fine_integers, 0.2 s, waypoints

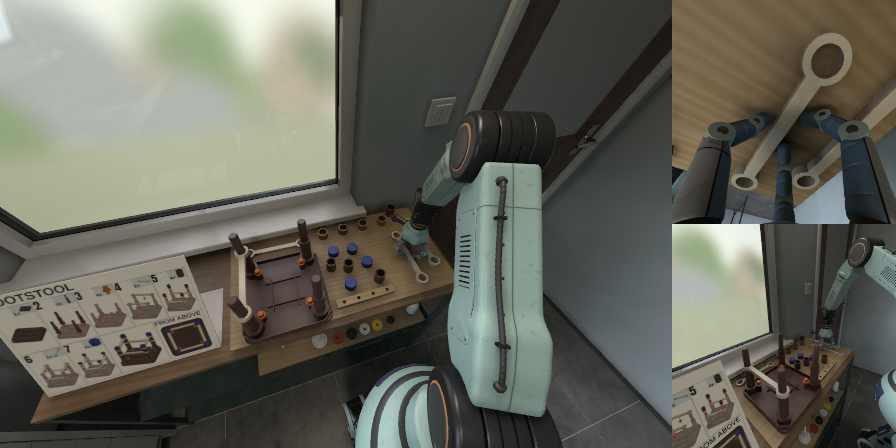R 439 -218 29, -1 0 -100, -1 -100 0, 40, tips 0 -25 149, 26 15 146, -25 15 147. Base. Camera 44 188 743, 63 -19 -75, -29 -96 0
43940,-21790,2864,-31381,88,100,4046,0,-2518,14892,2590,1504,14636,-2549,1498,14662,0,0,0

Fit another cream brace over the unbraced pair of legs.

43936,-21874,2706,-31406,92,113,3640,0,-1757,14943,2629,1496,14645,-2554,1521,14600,-15,11,-2
